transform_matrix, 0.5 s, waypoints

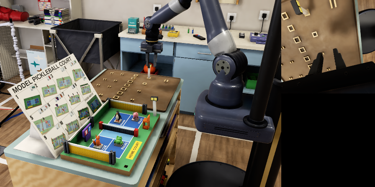R 456 -215 156, 0 1 -100, -100 2 0, 30. Base. Camera 120 1118 656, 25 -86 -44, -96 -29 1
matrix: -0.020 -1.000 -0.003 0.456 -1.000 0.020 0.008 -0.215 -0.008 0.003 -1.000 0.156; gripper: 0.030
base: 0.000 0.000 0.000

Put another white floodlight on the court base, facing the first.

matrix: -0.021 -1.000 -0.001 0.498 -1.000 0.021 0.001 -0.340 -0.001 0.001 -1.000 0.139
